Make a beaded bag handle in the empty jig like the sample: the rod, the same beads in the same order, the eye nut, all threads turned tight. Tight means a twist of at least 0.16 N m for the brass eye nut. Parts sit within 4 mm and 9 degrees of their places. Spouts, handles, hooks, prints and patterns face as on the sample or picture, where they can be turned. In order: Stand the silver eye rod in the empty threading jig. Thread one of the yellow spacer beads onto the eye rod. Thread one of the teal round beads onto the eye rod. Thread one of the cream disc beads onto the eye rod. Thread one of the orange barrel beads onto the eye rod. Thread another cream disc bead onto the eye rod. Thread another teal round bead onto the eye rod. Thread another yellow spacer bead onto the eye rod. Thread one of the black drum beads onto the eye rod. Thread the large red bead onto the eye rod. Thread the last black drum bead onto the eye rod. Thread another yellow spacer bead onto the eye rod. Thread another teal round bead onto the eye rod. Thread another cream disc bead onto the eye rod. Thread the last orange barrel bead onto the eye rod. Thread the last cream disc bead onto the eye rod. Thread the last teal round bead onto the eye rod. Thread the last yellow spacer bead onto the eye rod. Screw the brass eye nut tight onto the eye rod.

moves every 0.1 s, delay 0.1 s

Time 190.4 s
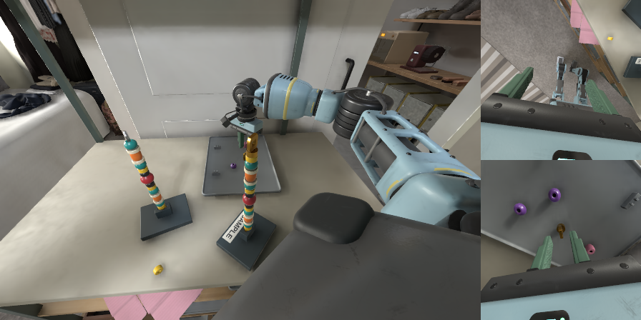C540 R503602385500600500425500566032e570547344 L435550237496600504573500568080e389509178 E457540

L512526535512500510460
L513527537513500512500e509491537
L513528539513501512500e513491542
L514528539513501512500e515494545
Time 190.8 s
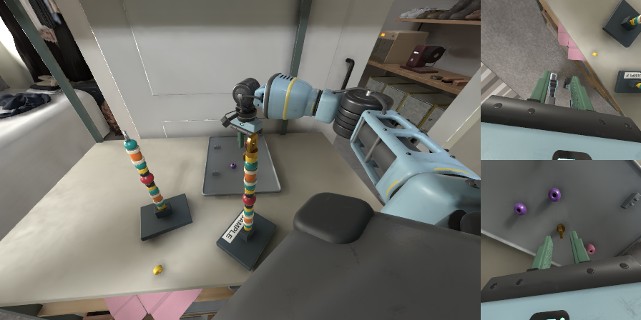C540 R503602385500600500425500566032e570547344 L439560250483597519573500568033e391507189 E457540

L514529539514501512500e518498548
L514528539514501512500e522500550
L513526538514500512500e525503550
L513527538513500512500e527506550
